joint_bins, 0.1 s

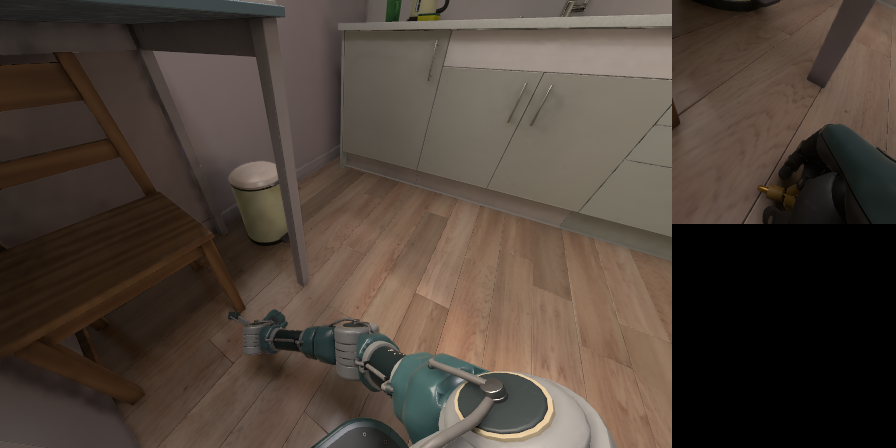R joints 36 6 -69 49 -1 -62 127, 590 -21 17, 22 24 -95, 56 -83 -8, 18, tips 15 24 124, 15 70 126, 7 44 74, -10 40 66, -21 39 60. Torso joints 125. Base. Head -30 40. Camera 126 -44 856, 66 -38 -64, -50 -87 0

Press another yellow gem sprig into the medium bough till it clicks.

127 128 125 128 122 128 130 32 128 130 128 128 126 128 128 128 128 128 128 128 128 128 128 128 128 128 128 128 128
